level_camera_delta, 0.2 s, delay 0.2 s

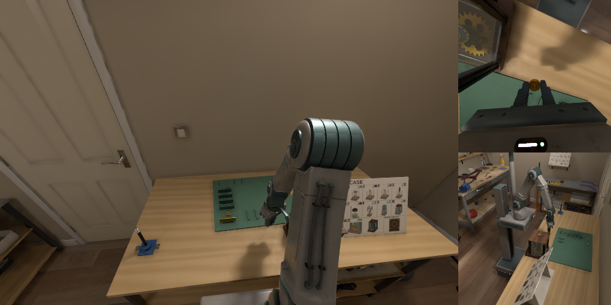R 193 674 420, 0 100 0, -86 0 -52, 24. Base. Camera 811, 0 55 83, 100 0 0

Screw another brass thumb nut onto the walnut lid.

R536462472500433500489 B500500500
